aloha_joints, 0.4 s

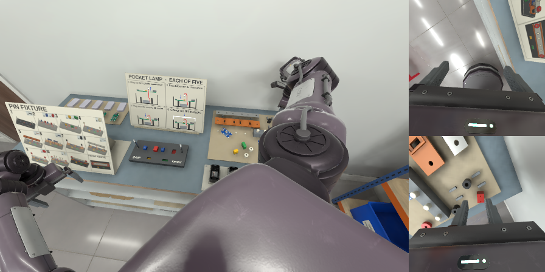R joints 75 81 -131 28 -53 46 46, 198 -811 80, 0 0 -100, 12 -99 0, 34. L joints 39 -8 2 62 -31 -104 34, 622 128 106, 0 0 -100, 0 -100 0, 110. Torso joints 777. Base. Head -49 52. Camera 105 -62 681, 40 -47 -79, -76 -65 0
[0.689, -0.135, 0.027, 1.086, -0.538, -1.808, 0.591, 1.00, 1.305, 1.419, -2.285, 0.480, -0.924, 0.800, 0.808, 0.31, 0.777, 0.000, 0.000, 0.000, -0.864, 0.903]

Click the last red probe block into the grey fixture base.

[0.689, -0.135, 0.028, 1.086, -0.539, -1.808, 0.591, 1.00, 1.078, 1.375, -2.271, 0.431, -0.666, 0.921, 1.030, 0.31, 0.777, 0.000, 0.000, 0.000, -0.863, 0.903]
